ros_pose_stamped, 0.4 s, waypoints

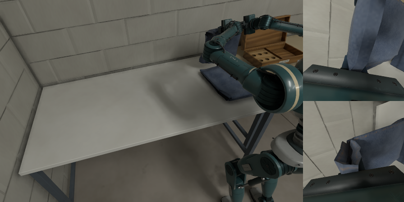R 727 -84 1165, 92 15 -37, -37 -6 -93, 13. L 726 45 1160, 91 -12 -39, -39 3 -92, 15. Base. Camera -361 750 1673, 73 -13 -67, -24 -97 -7
right_pose: {position: {x: 0.7267, y: -0.0838, z: 1.1648}, orientation: {x: -0.631, y: 0.537, z: -0.363, w: 0.426}}
right_gripper: {position: 0.0129}
left_pose: {position: {x: 0.7261, y: 0.0450, z: 1.1598}, orientation: {x: -0.556, y: 0.621, z: -0.419, w: 0.361}}
left_gripper: {position: 0.0153}
base: {forward: 0.0000, left: 0.0000, turn_left: 0.000}

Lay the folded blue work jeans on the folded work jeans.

right_pose: {position: {x: 0.7520, y: -0.0836, z: 1.1633}, orientation: {x: -0.630, y: 0.536, z: -0.360, w: 0.432}}
right_gripper: {position: 0.0062}
left_pose: {position: {x: 0.7508, y: 0.0447, z: 1.1581}, orientation: {x: -0.556, y: 0.617, z: -0.419, w: 0.367}}
left_gripper: {position: 0.0081}
base: {forward: -0.0005, left: 0.0000, turn_left: 0.000}
